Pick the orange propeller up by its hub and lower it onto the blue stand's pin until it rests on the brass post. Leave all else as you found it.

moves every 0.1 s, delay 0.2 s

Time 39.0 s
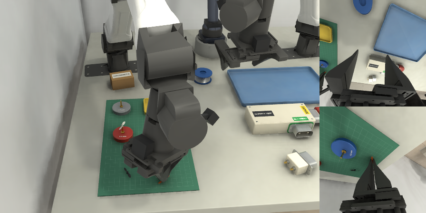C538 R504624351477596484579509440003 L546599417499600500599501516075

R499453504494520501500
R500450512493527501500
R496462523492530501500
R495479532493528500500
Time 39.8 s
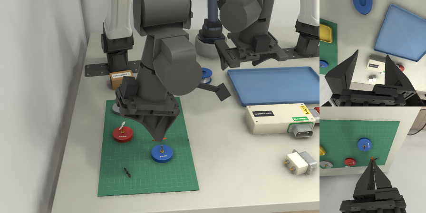C538 R502609366468594491535503407003 L546599417499600500599501516075

R502512503501501501500
hold
hold
hold
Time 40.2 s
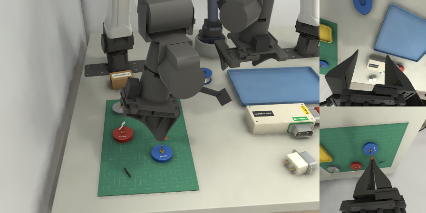C538 R503612368467594493532504405003 L546599417499600500599501516075

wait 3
R502506502502499501500
R504506503502498501500
R503507502502498501500
R501507502
R501507502502499501500
R501508502
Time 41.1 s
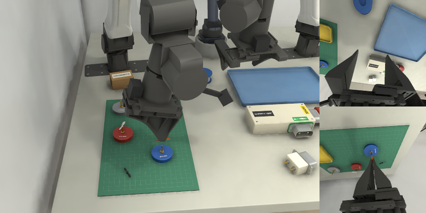C538 R504613368467594493534505406003 L546599417499600500599501516075

R500507501502499501500
hold
R501505501
hold
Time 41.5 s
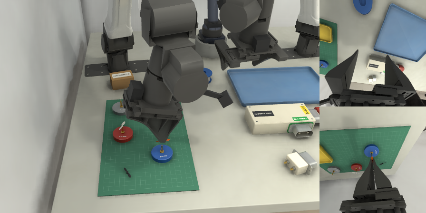C538 R504614368467594494534506406003 L546599417499600500599501516075

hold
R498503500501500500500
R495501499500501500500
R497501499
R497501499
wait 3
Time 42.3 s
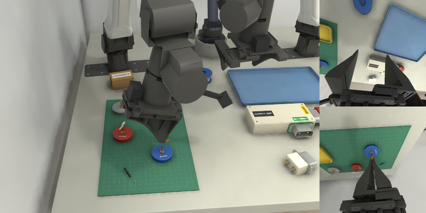C538 R503614368467594494533506406003 L546599417499600500599501516075

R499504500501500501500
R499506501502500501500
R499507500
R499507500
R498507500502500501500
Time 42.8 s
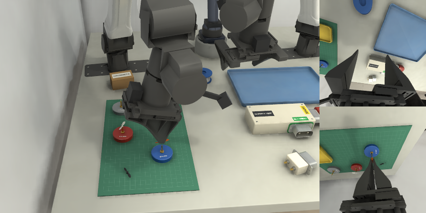C538 R503615368467594495533507406003 L546599417499600500599501516075

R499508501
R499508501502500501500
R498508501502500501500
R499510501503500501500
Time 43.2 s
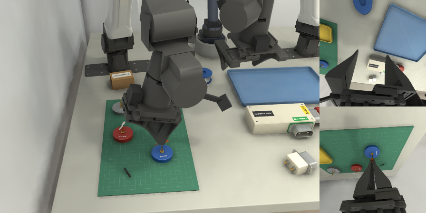C538 R503615368466594496533508406003 L546599417499600500599501516075

R499511501
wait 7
R498515503504500502500
R498519505506500502500
R497519505
hold
hold
hold
hold
hold
hold
R496523507507500503500
R496527509508500503500
hold
R495527509
